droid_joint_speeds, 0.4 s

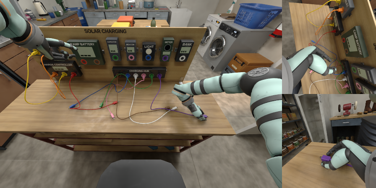R joints 92 47 -119 85 -121 132 22, 393 -359 11, -4 -79 -62, -100 5 0, 13, tips 13 21 104, 13 57 106, 6 37 62. L joints 87 91 -48 121 120 -99 -154, 497 262 330, 70 -55 -45, 0 -64 77, 11, tips 13 -23 104, 13 -56 105, 6 -36 63. Torso joints 242. Base. Head 0 42. Camera 142 1 504, 65 0 -76, 0 -100 0

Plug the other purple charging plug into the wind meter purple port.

[0.00, 0.00, 0.00, 0.00, 0.00, 0.00, 0.00, 0.95, -0.003, 0.018, 0.001, 0.000, -0.020, 0.001, 0.000, 0.000, 0.000, 0.00, 0.00, 0.00, 0.00, 0.00, 0.00, 0.00, 0.87, 0.000, 0.000, 0.000, 0.000, 0.000, 0.000, 0.000, 0.000, 0.000, 0.000, 0.000, 0.000, 0.000, 0.00, 0.00]
